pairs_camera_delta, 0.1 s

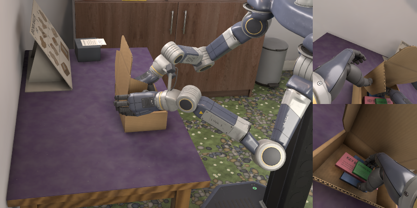R -61 1 1633, -7 86 50, -97 5 -23, 63, tips 14 7 124, 21 85 125, 4 85 125, -13 86 122, -27 85 110. L -95 -24 1434, -46 -7 88, 88 -19 44, 64, tips 13 -9 124, 21 -88 125, 4 -87 125, -13 -88 122, -27 -88 109. Base. Camera 876, 7 -86 -51

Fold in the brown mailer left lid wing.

R: position x=+1 y=+13 z=+8 rotation rx=+0.4 ry=+0.2 rz=-0.3 grip=-1 thumb thumb_x=+0 thumb_y=+3 thumb_z=+1 index index_x=+0 index_y=+2 index_z=+0 middle middle_x=+0 middle_y=+1 middle_z=+1 ring ring_x=+0 ring_y=+0 ring_z=+0 little little_x=-1 little_y=+3 little_z=-1 | L: position x=-7 y=-14 z=+17 rotation rx=-0.3 ry=+5.0 rz=+2.9 grip=+6 thumb thumb_x=+4 thumb_y=+5 thumb_z=+0 index index_x=+0 index_y=+0 index_z=+0 middle middle_x=+0 middle_y=+0 middle_z=+0 ring ring_x=+0 ring_y=+1 ring_z=+0 | base forward=+0 left=+0 turn_left=+0.0
